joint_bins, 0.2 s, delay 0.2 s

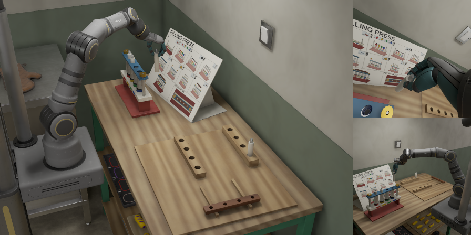R joints -13 22 35 79 -45 58 82, 516 306 290, 8 24 -97, 95 -31 0, 13, tips 13 26 105, 18 53 105, 4 51 105. Torso joints 581. Base. Camera -33 -1346 1085, 30 79 -54, 93 -36 0

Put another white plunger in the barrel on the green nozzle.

104 143 126 109 118 141 136 0 128 128 128 128 128 128 128 128 128 128 128 128 128
